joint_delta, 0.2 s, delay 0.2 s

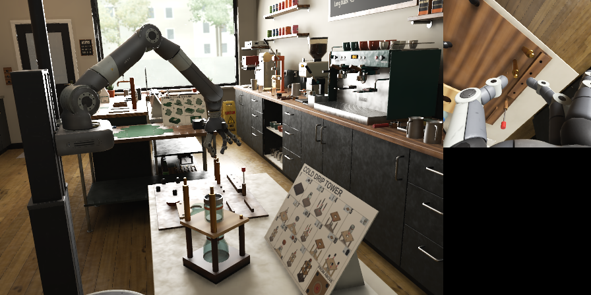R joints -24 49 -12 90 2 47 -33, 654 168 958, 4 2 -100, 90 43 5, 38, tips 0 -31 175, 30 125 157, 0 30 178, -30 125 157. Torso joints 886. Base. Camera 119 -1527 1427, 30 92 -25, 95 -32 -4

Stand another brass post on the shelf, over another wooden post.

R507531509497513466506499t500500500i500499500m500500500r500500500 B500500500
